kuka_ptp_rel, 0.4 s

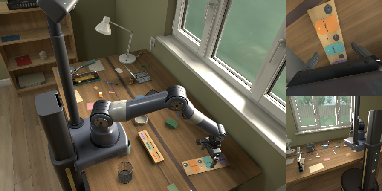R joints 29 73 52 0 55 -17, 582 -285 822, -1 0 -100, 20 98 0, 110. Torso joints 576. Base. Camera -136 -744 1929, 37 65 -66, 89 -45 5

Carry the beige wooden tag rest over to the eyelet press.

PTP_REL {A1 0.00, A2 0.47, A3 0.04, A4 0.00, A5 -0.51, A6 0.00}
